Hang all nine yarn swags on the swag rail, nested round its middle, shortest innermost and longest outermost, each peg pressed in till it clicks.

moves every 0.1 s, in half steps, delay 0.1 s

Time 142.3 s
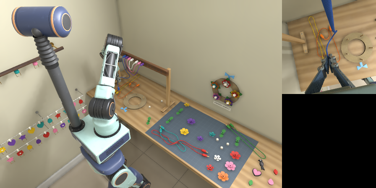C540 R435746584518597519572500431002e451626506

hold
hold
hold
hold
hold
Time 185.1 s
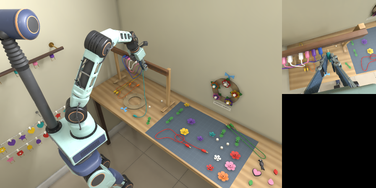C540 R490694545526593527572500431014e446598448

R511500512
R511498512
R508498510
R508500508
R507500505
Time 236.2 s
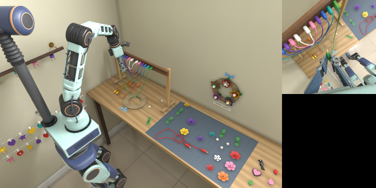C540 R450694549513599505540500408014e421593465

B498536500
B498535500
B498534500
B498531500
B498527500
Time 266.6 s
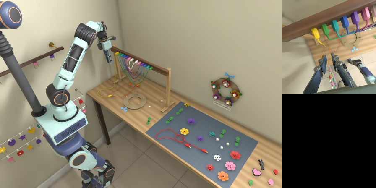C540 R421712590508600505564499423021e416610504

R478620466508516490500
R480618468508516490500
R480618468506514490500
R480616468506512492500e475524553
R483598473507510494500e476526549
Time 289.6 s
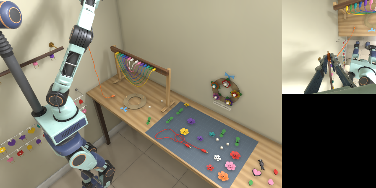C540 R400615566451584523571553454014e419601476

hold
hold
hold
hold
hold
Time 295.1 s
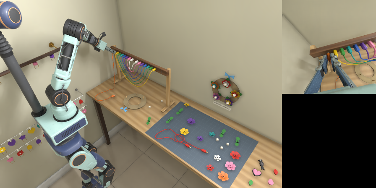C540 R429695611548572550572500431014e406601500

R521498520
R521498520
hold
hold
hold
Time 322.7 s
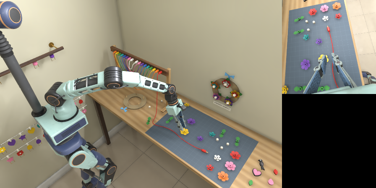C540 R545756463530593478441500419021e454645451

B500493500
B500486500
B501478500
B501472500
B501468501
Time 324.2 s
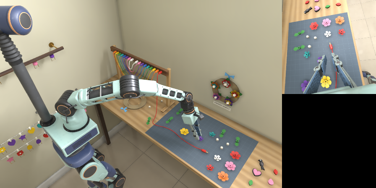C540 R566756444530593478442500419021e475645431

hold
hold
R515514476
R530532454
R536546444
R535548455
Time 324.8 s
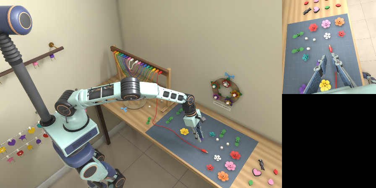C540 R570760438530593478442500419021e477653429

R528542469
R520534481
R510516491
R503504497
hold
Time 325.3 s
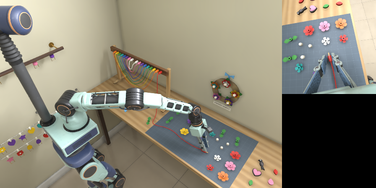C540 R575769432530593478442500419021e479662429

hold
R489508507500502500500
R480516513
R486520509
R495518503
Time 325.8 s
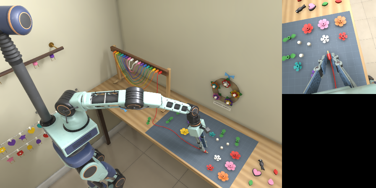C540 R573771433530593478441500419021e479661429

R500520500
R500520502e503520497
R500522500
R500520500
R500512500
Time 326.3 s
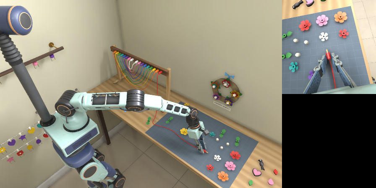C540 R573777433530593478441500419021e480665429

hold
hold
R500506500500500500479
hold
hold
hold
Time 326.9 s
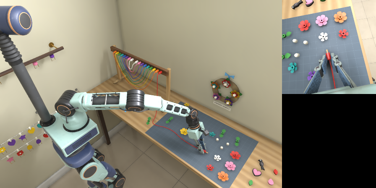C540 R573777433530593477441499419015e480665430

hold
hold
hold
hold
R501488504
R499470504
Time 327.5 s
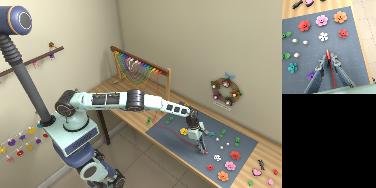C540 R573776433530593478441500419014e479664430

R495448503
R487434505500500502500
R468418512501496504500
R449404520501492506500e464400477
R434394525501492506500e456396477
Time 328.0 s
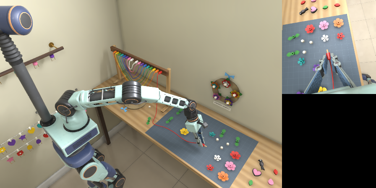C540 R566757436530593479444500417014e474645427

R431396528499492506500e449400485
R429398531500490508500
R429400531500490508500
R431398532500492508500
R435398538502492508500e440430499
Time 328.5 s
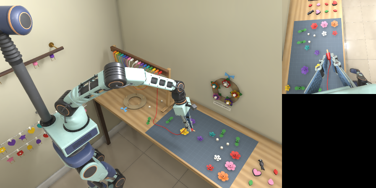C540 R547729444528594481451497413014e459619425

R440396541502490508500e440438499
R444398544500490508500e444446507
R449396553500490508500e448452514
R452394558499490506500e451456518
R454396560499490506500
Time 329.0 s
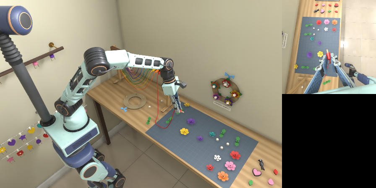C540 R533701456524596484459495409014e443604427

R457394561502490508500
R458396565502490508500
R459398563499490506500e474480522
R459396563499490506500e478486521
R459396563502490508500e483488524
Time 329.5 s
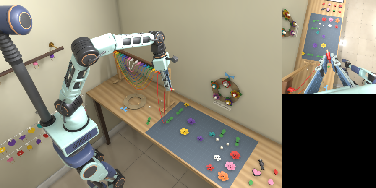C540 R521673473521597486468493405014e434597434

R457398563502488508500e490492527
R456400566499488506500e495494530
R451410571499488506500e501498533
R442418579502486508500e504500536
R433436585500484510500e507502537
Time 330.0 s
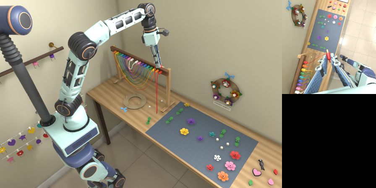C540 R508647491516598489479492402014e431595442

R428450590500484510500e509504541
R425470593500482510500e509506541
R419484595502482510500e505506540
R416492597503480505500e496502536
R416496597504480501500e487496534
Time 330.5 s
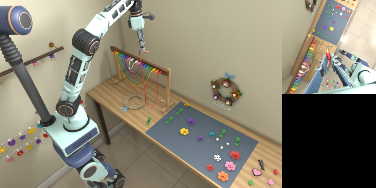C540 R489639513510599491495492400014e433596450

R418500597505478497500e483494533
R420500596505478495500e485498532
R418504597505480495500e488500536
R417510595507480494500e490504537
R419516593507478494500e492506539
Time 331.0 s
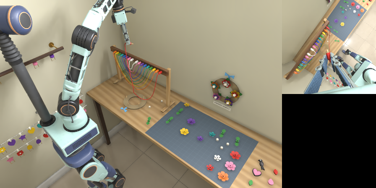C540 R464640542516599498516495401014e428596462

R419522593507478494500e493508543
R420532590505480495500e494510546
R420542590505480495500e495514548
R422550588507478496500e494516546
R425554583507480496500e495518548
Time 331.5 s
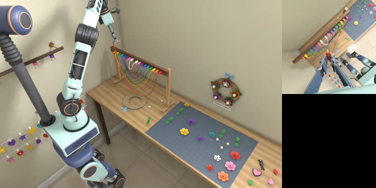C540 R442650566521598506535498406014e427599476

R424558581507480494500e496522552
R427562583507478494500
R431570582507476494500
R438574578507476494500
R445584572507476494500
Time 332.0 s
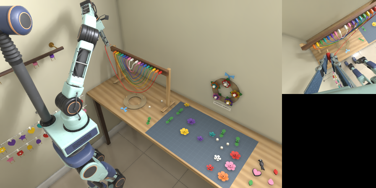C540 R422667588525596515553499415014e424607492

R456592570506474492500e503536547
R472596566508472492500e510540543
R484596563509472494500e513542540
R504570554505482497500
R523546548503490497500
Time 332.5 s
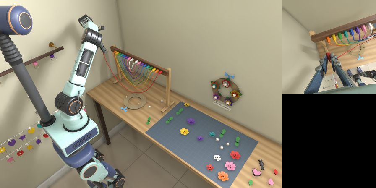C540 R414691605526593526571500429014e425618504

R534524539
R527512529
R518504514
hold
hold
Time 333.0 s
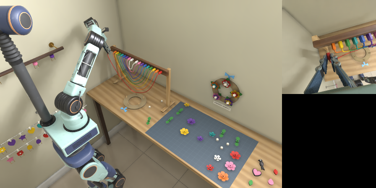C540 R420695612526593527572500431014e425623508

hold
R500500500
hold
hold
hold
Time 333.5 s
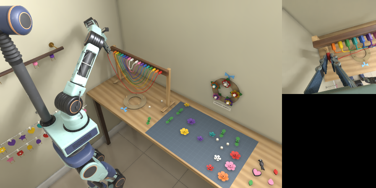C540 R420695612526593527572500431014e425622508

hold
hold
hold
R503498503
R504496507
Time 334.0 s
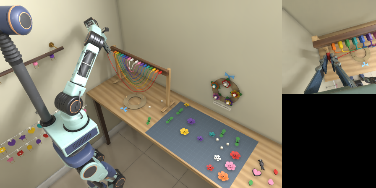C540 R420694612526593527572500431014e425623508

R507496511
R509498510
R510500510
R510500510
R510500510
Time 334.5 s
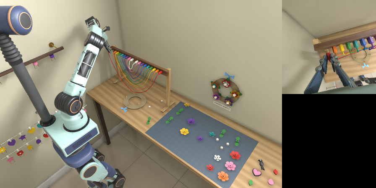C540 R422694615526593527572500431014e425625510

R510500510
hold
hold
hold
R502502502
R497502497
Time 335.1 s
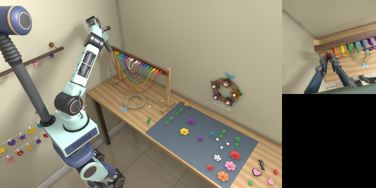C540 R423694615526593526572500431014e424626511

R497504497
hold
R503502503
R505502505
R508500506
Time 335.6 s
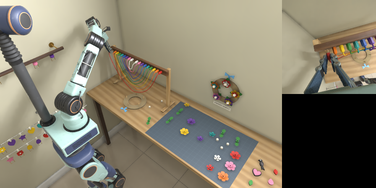C540 R423695615526593527572500431014e425625510

R508500508
hold
hold
hold
hold
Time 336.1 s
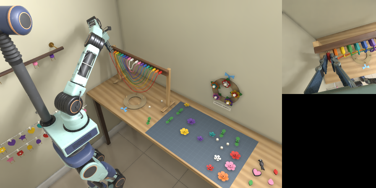C540 R424695616526593527572500431014e424626511

hold
R510500510
R517500519
R521500520
R521500522
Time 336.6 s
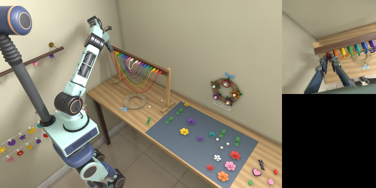C540 R425695617525593526572499431014e424628513

R519500518
hold
hold
hold
hold
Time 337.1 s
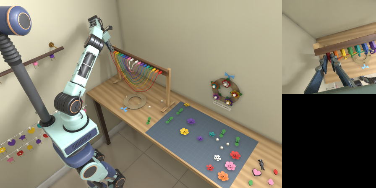C540 R425695617525594525572499431014e423629514

hold
R519500518
hold
hold
hold
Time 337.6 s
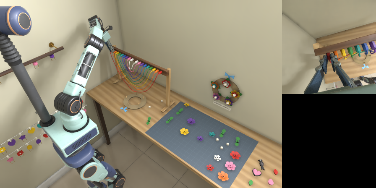C540 R425695617525594525572499431014e423629514

hold
hold
hold
hold
hold
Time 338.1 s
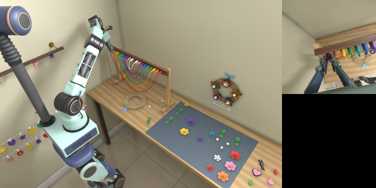C540 R425695617525594525572499431014e423629514

hold
hold
R516500517
R508500508e512496491
R500498498505500497510e513486485
R497498497504498499503
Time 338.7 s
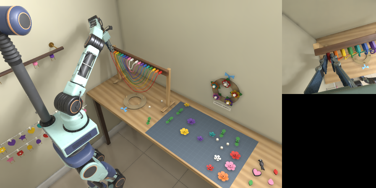C540 R425695617525593525572499431014e424629514

R495496497
R495486495
R491472490500500500540
R476464475500500500540
R460464458500500500540
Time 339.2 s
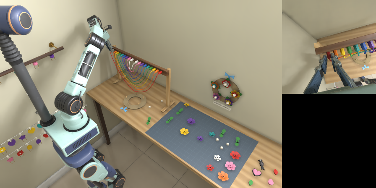C540 R423691615525593527572500431022e424624509

R444478437500500498533
R437492422e500444445
R448500426
R464502443
R481502470
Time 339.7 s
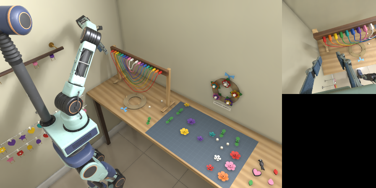C540 R410687598527592528573500431060e424610497

hold
R500502500
hold
hold
hold
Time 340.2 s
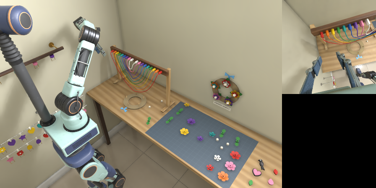C540 R408687595526593527572500431060e424610496

hold
hold
hold
hold
hold
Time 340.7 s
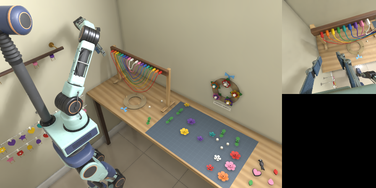C540 R408687596526593527572500431060e424610496

hold
